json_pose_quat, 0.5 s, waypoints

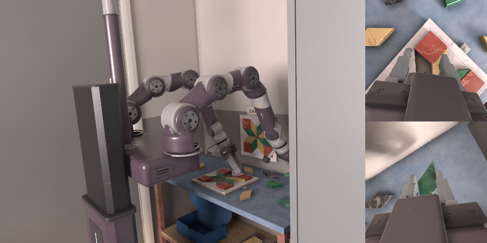R 616 -269 76, 50 -19 -84, -35 -94 0, 37. L 499 -36 60, 26 -42 -87, -84 -54 0, 56. Base. Camera -479 -927 527, 59 79 -16, 79 -61 -8
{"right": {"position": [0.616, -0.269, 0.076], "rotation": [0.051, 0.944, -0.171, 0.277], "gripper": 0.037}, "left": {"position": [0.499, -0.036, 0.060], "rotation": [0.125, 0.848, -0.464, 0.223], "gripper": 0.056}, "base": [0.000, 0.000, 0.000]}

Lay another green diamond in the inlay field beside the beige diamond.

{"right": {"position": [0.554, -0.146, 0.085], "rotation": [0.027, 0.955, -0.096, 0.279], "gripper": 0.027}, "left": {"position": [0.600, 0.005, 0.058], "rotation": [0.185, 0.714, -0.643, 0.207]}}
